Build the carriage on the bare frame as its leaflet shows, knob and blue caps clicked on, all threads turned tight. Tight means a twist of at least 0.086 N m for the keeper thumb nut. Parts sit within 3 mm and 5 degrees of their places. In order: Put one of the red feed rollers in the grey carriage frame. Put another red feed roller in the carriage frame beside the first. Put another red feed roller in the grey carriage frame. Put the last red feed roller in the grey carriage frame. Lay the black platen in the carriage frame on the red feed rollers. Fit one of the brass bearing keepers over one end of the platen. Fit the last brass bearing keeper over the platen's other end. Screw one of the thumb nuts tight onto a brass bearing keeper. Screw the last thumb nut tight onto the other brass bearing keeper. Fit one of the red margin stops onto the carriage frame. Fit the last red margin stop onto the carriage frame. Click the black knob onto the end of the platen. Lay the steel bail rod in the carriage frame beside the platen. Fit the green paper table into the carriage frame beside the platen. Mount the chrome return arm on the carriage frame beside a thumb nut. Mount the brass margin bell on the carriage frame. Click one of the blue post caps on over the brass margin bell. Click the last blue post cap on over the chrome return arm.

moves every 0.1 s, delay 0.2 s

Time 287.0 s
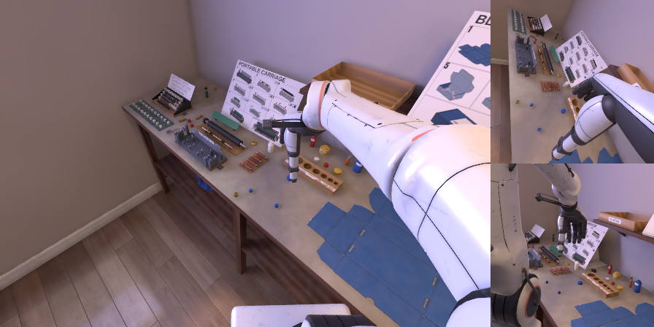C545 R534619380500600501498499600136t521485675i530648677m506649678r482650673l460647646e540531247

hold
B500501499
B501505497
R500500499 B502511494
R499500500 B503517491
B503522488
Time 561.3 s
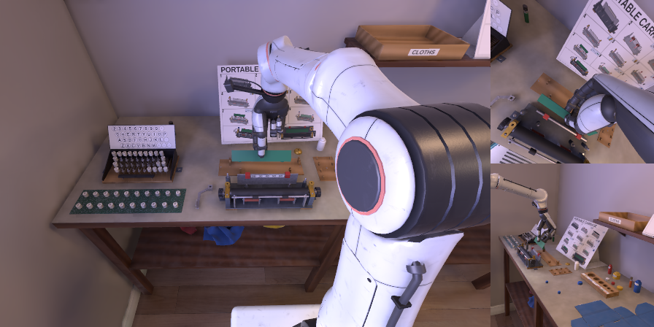C545 R516622384500590456498544590000t522556676i533574677m509574677r486561580l469560572e537533282

R510523479491500499500
R505517489494500500500
R502506496
hold
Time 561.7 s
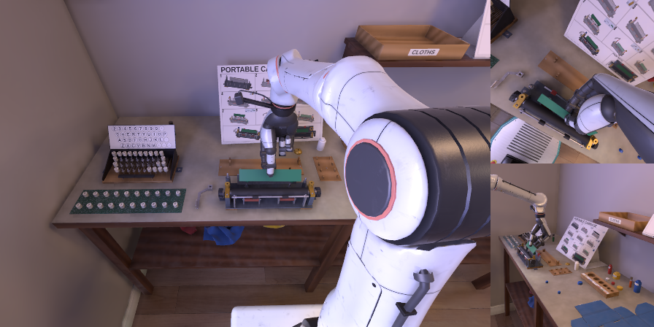C545 R520629373500583444499556583000t522556676i533575677m509574677r486561580l469560572e537533281

hold
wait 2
R500500499
hold
R501500499
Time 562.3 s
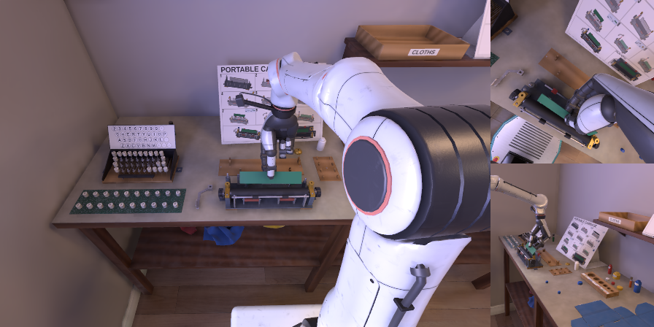C545 R520629373500582443498557582000t522556676i533574677m509574677r486561580l469560572e537533283

hold
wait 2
R498501500500498501500
R497503501500496502500
R498504500
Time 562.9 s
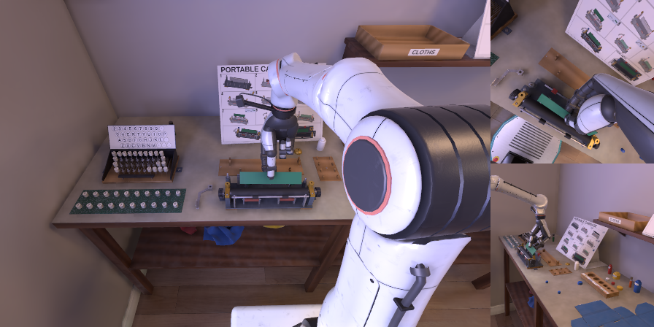C545 R520629373501582443498557582000t522556676i533575677m509574677r486561580l469560572e537533283

R500503499501499501500
R500502499
R500502500
R501503500
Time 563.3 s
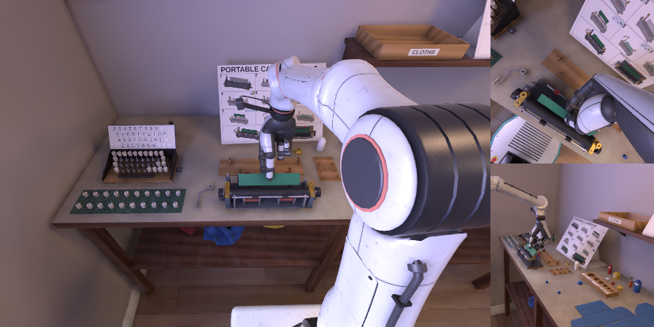C545 R519632373501583444494556582000t522556676i533574677m509574677r486561580l469560572e537533283

R501504499t500511496m500495498
hold
hold
R500501499t500509497i499496498m499497498
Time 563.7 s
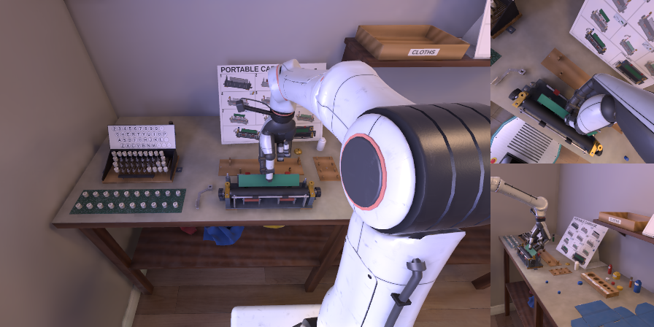C545 R519633373501583444494556583000t521555676i533574677m509573677r486561580l469560572e537533284

Rt500503499i500499499m500499499
Rt500499500i500501500m500501500
R501500499t500499500i500501500m500502500
R501498500t500499500i500502500m500503500
R501497501t500498499i500503500m500504500
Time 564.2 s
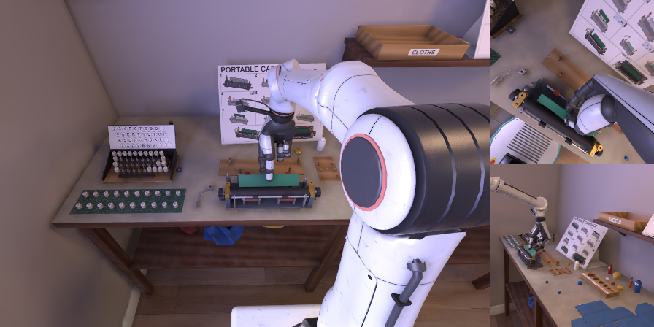C545 R519633374501583444494556583000t521553676i533575677m509573677r486561580l469560572e537533284

R501495502t500495500i500507501m500508501r500499502l500499502
R500494503t500496501m500509501r500500505
R500490504t500498501i501505501m500506501r500498505l501497507
R500487505r500497509l501498504
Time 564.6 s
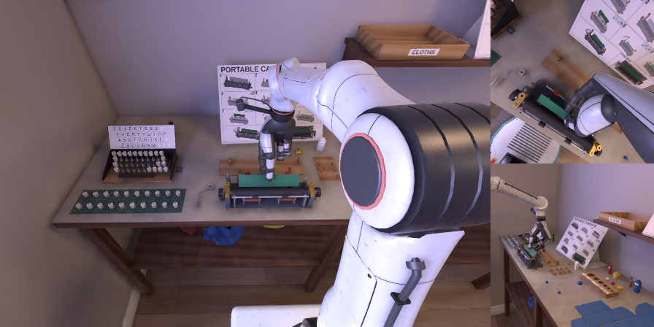C545 R519632374501583444494556583006t521551676i533579677m509578677r486561580l469559572e537533284

R501482504l501498508
R501480502r499501505
R501486500r500500503l501499505
Rr500500503
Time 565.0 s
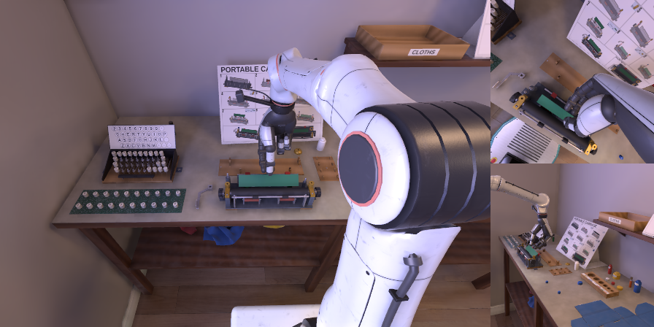C545 R519625376501583444494556583014t521549677i534584678m509584678r486557590l469556581e537533285

Rr500499502l501500502
Rl500500501
Ri500501500
Rt500493502i500510502m500496496
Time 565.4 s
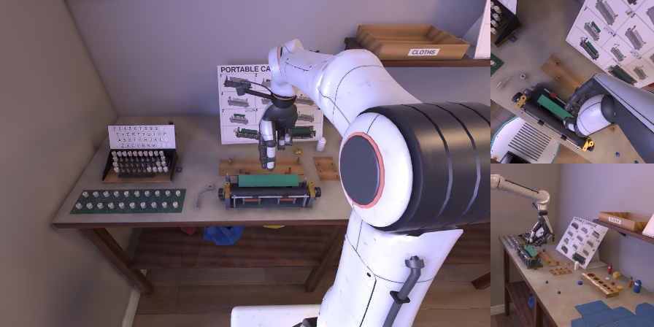C545 R519623376501583444494556583014t521549677i534584678m509584678r486558593l470555584e537533284

Rt499474504i498531504m498482479
Rt500457503i493548502m499475453
Rt500446497i489550496m501484440
Rt501460494i491533493m502499454
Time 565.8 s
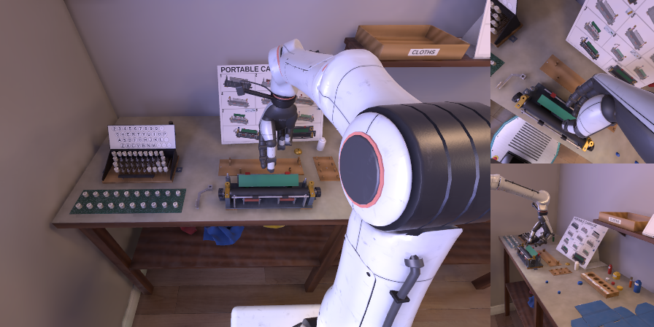C545 R519623377501583444494556582034t521532680i533606682m507570663r486557593l469555585e537533285

Ri494515495m501503477
Rt500493498
Rm500500498
Rm500500499
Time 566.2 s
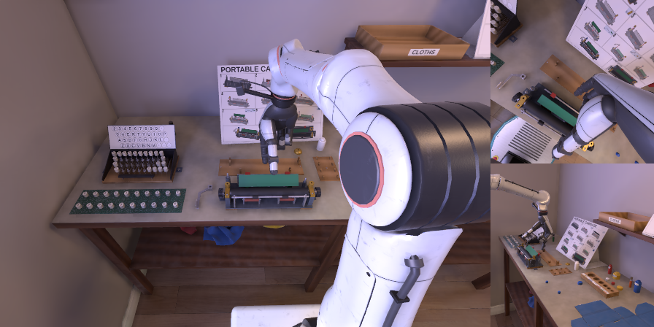C545 R519623377501583444494556582099t522485675i522648676m509562606r486557593l469555585e537533285

hold
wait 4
R495499499502511500500t500505501i500488502
R490499498504522500500t500511501i500482502
R488499497505527499500t500512501i500484501
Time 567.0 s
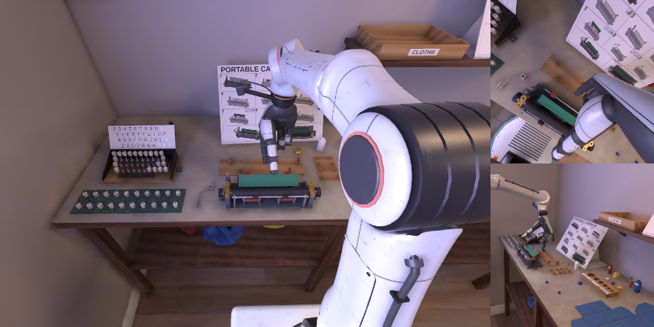C545 R519623377500583444495556583100t521484675i521648676m509562605r486557593l469555585e537533285

R488499497506526499500t500513500i500488500
R488499497506526498500t500513500i500488500
R488500497505527497500t500513500i500487500
R487500497504526497500t500513500i500488498
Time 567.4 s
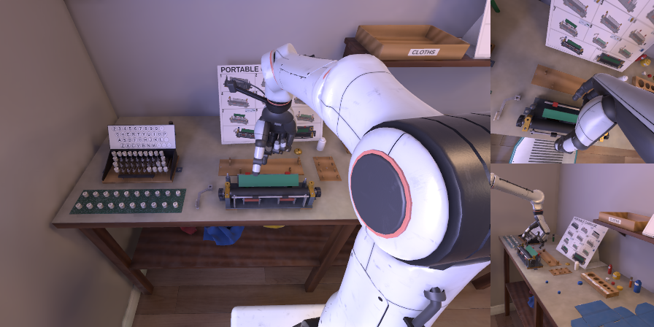C545 R512624376480587455529549582073t522500677i521627678m509562605r486557593l469555585e537532278

R486499497504526497500t500512500i500488490
R486500497504526497500t500510499i501487482
R486500497503527496500t500509494i502489482
R486500497502526496500t500510486i502490489
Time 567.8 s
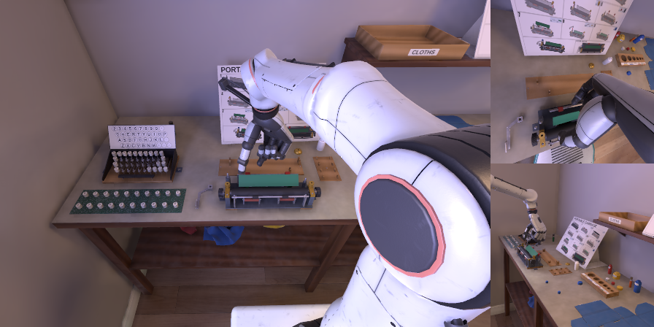C545 R506624376468590471562543566047t522516676i522608671m509562605r486557593l469555585e537531272

R485500498502526496500t501509484i502490496
R485500497502526495500t500504490i501494499
R485500497501526495500t501506491i500496500
R485501498500526496500t502510494i500498500
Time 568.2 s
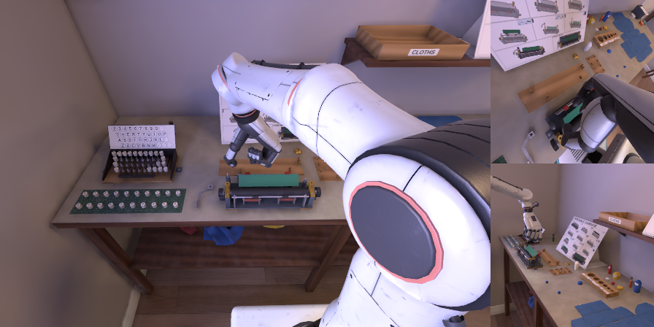C545 R499624376466593489586536537028t523529661i524594656m509562605r486557593l469555585e535531273

R484501499500526496500t502510496
R484501498499526495500t499497502
R484501498498526495500t500499499i501496499m500500499r500500499l501500499
R484501499498526496500t500501499i500499500m500501500r500500501l501500500
